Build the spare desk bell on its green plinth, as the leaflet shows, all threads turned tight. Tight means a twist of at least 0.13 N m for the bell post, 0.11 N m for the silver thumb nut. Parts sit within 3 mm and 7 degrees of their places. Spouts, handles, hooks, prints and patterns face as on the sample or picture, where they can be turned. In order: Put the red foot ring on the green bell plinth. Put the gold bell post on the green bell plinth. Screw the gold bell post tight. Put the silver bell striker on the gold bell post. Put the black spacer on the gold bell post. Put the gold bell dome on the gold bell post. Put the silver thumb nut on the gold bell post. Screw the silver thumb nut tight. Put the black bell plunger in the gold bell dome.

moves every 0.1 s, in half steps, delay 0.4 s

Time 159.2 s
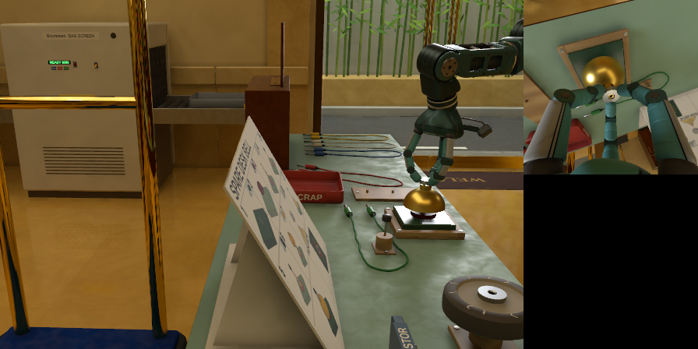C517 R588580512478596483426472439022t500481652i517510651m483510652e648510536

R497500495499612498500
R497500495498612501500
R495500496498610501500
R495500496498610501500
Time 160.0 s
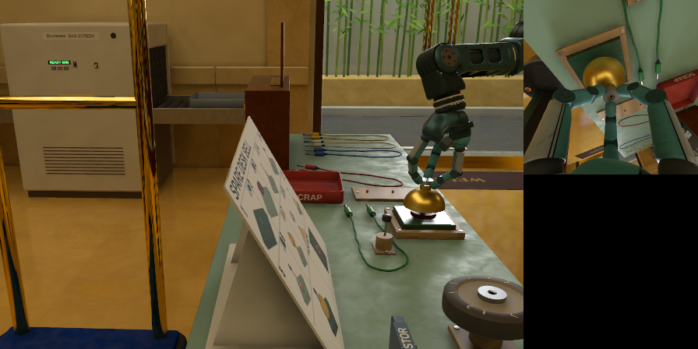C517 R588580511484596523446472579022t500481652i517510651m483510652e648510536

R496500501498592501500
R498500501500570500500
R500500500501540502500
R499500498t500505498i493497497m508494495
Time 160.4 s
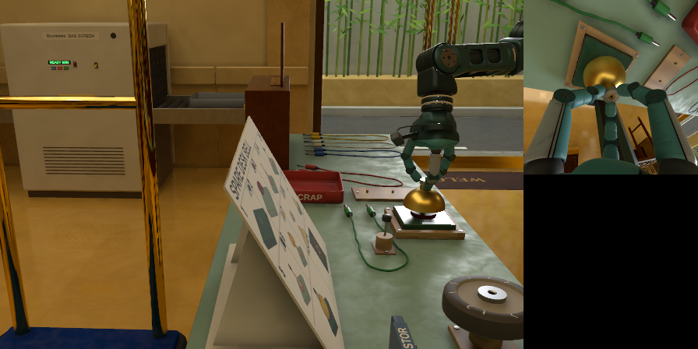C517 R588580511507596527522472593022t500481652i517510651m483510652e648510536

Ri493497497m509494495
Ri492496497m510493495
Ri493497497m508495496
Rt500502499i498499499m503498499
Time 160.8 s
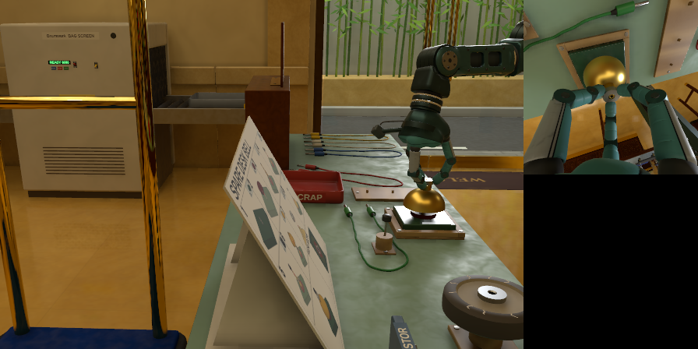C517 R587580511519596519566473570022t500481651i517510651m483510652e649511536

R500500500500498500500t500499500i501500500m499500500
R502500499500496500500m499501500
R502500499500490500500t500498500i501501500m498501500
R502500499501470497500t500498500i502501500m498501500
R503500498502444499500t500497500i503502500m498501500
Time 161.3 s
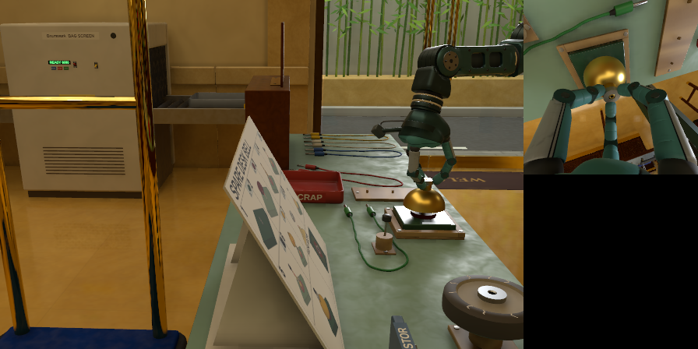C517 R587580511518596520567473569023t500481652i518510652m483510652e649512536

R504500499500416500500t500497500i502501500m498501500
R506500498500398500500t500497500m498501500
R506500501500390500500
R506500501500388500500i501500500
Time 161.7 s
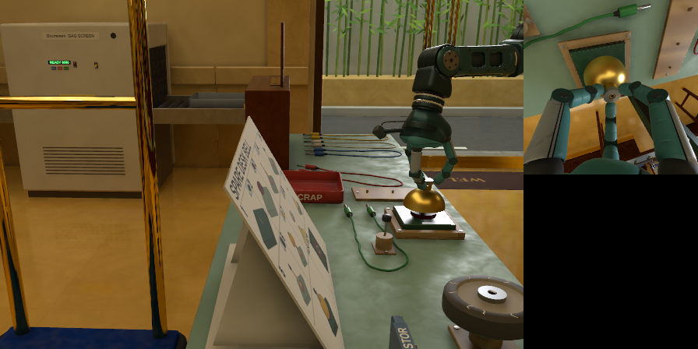C517 R588580511516596523554472579029t500478652i520512652m480511652e649511536

R504500502500390500500t500499500
R504500502500390500500
R502500503500388500500
R502500503502388499500m499500500
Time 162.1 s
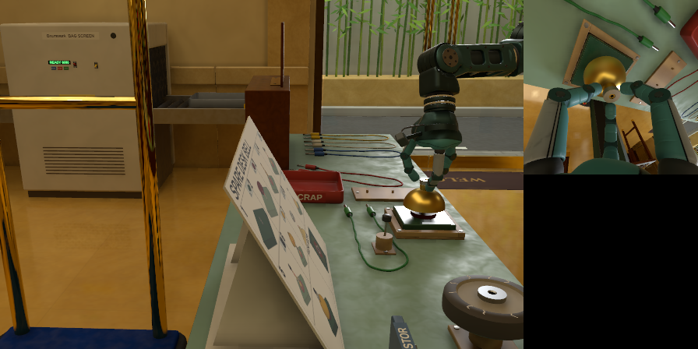C517 R588580511498596528495472596033t500475652i522512652m478513652e649511536

R501498504502390499500
R501498504500390500500
R501500504500388500500
R501500504502388499500
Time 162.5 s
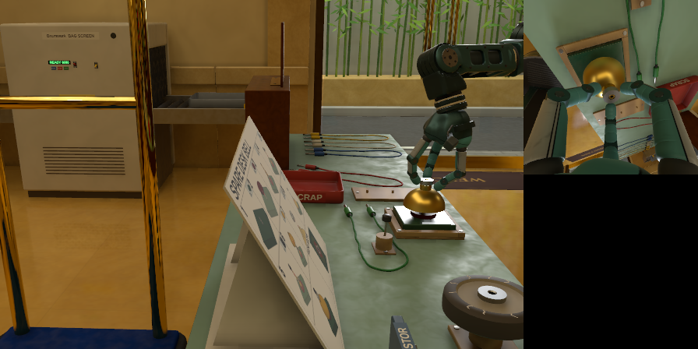C517 R588581511476596515420472553035t500474652i522513652m478513652e649511536

R498498504502390499500
R498500501500390500500
R498500501500388500500
R497500502500388500500
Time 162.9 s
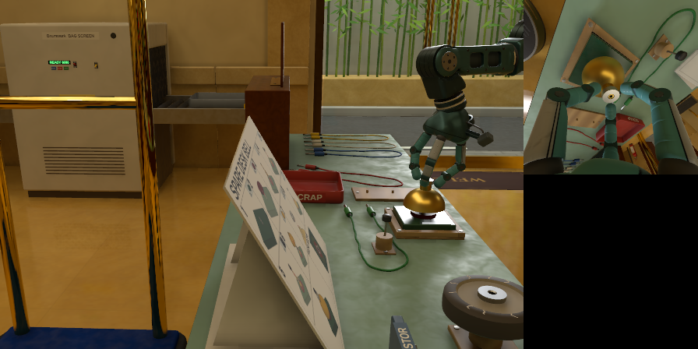C517 R588581512473596493407472477035t500474652i522513652m477513652e648510536

R496500501501388502500
R496500498501388502500
R498500497501388502500
R496500498500390500500
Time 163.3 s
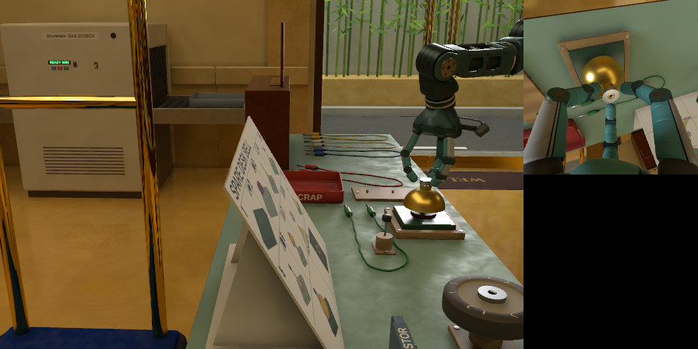C517 R588580512484596477446472421035t500474652i522513652m477513652e648510536

R496500498500390500500
R495498496501390502500
R498502497501388502500
R499502496500392500500
